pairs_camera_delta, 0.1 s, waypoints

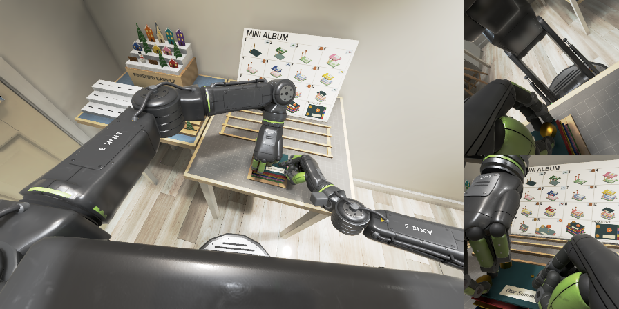R 163 38 556, -61 0 79, 25 -95 19, 0, tips 21 44 80, 17 50 125, 6 44 74, -10 40 66, -22 39 60. L 86 29 552, 1 54 84, 22 -82 53, 13, tips 14 -33 123, 24 -62 125, 6 -60 124, -10 -42 56, -22 -41 51. Base. Head 5 57. Camera 548, 0 -55 -83

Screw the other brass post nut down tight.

R: position x=+0 y=+1 z=+2 rotation rx=-0.4 ry=+0.3 rz=-0.2 thumb thumb_x=+0 thumb_y=+0 thumb_z=+0 index index_x=-1 index_y=+3 index_z=+0 middle middle_x=+0 middle_y=+0 middle_z=+0 ring ring_x=+0 ring_y=+0 ring_z=+0 little little_x=+0 little_y=+0 little_z=+0 | L: position x=+0 y=-1 z=+0 rotation rx=-0.1 ry=+13.8 rz=+21.9 grip=+7 thumb thumb_x=+1 thumb_y=+3 thumb_z=+0 index index_x=+0 index_y=-4 index_z=+0 middle middle_x=+0 middle_y=-3 middle_z=+0 ring ring_x=+1 ring_y=+1 ring_z=+0 little little_x=+0 little_y=+0 little_z=+0 | base forward=+0 left=+0 turn_left=+0.1 | head pan=+0.2 tilt=-0.2
